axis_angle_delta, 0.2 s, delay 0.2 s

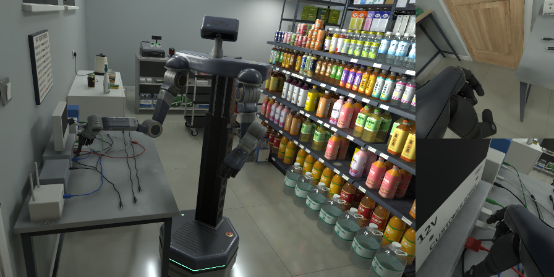R 477 -527 58, 22 -29 -93, -71 -70 5, 64, tips 17 -7 125, 15 101 125, 6 43 74, -10 40 66, -21 39 59. L 439 269 155, 0 -34 -94, -100 0 0, 14, tips 17 -27 107, 17 -68 108, 6 -44 74, -10 -40 66, -22 -39 59. Base. Camera 1469 668 752, -84 -39 -37, -46 88 10

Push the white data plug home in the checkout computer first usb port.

right position: 0.0 0.0 0.0; gripper: 5.7; thumb: -0.1 0.4 0.0; index: 0.0 -1.1 0.0; middle: 0.0 0.0 0.0; ring: 0.0 0.0 0.0; little: 0.0 0.0 0.0
left position: 0.0 0.0 0.0; gripper: 1.4; thumb: 0.0 0.1 0.0; index: 0.0 0.0 0.0; middle: 0.0 0.0 0.1; ring: 0.0 0.0 0.0; little: 0.0 0.0 0.0
base: 0.0 0.0 0.0
